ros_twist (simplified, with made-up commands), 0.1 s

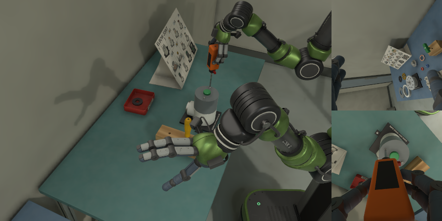R 501 -320 1160, 19 9 -98, -35 94 1, 35, tips 0 -25 144, 12 27 146, -12 27 146. L 716 392 1362, 92 25 -32, -30 -8 -95, 126, tips 0 75 145, 12 -74 147, -12 -74 147. Base. Camera 696 751 1888, 1 -72 -70, -100 -1 0

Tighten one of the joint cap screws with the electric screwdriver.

right_twist: {linear: {x: 0.006, y: 0.005, z: -0.005}, angular: {x: 0.00, y: 0.00, z: 0.00}}
right_gripper: {position: 0.020}
right_thumb: {thumb_x: 0.000, thumb_y: 0.000, thumb_z: 0.000}
right_index: {index_x: 0.000, index_y: 0.000, index_z: 0.000}
right_middle: {middle_x: 0.000, middle_y: 0.000, middle_z: 0.000}
left_twist: {linear: {x: 0.005, y: 0.000, z: -0.002}, angular: {x: 0.00, y: 0.00, z: 0.00}}
left_gripper: {position: 0.126}
left_thumb: {thumb_x: 0.000, thumb_y: 0.000, thumb_z: 0.000}
left_index: {index_x: 0.000, index_y: 0.000, index_z: 0.000}
left_middle: {middle_x: 0.000, middle_y: 0.000, middle_z: 0.000}
cmd_vel: {linear: {x: 0.000, y: 0.000}, angular: {z: 0.00}}
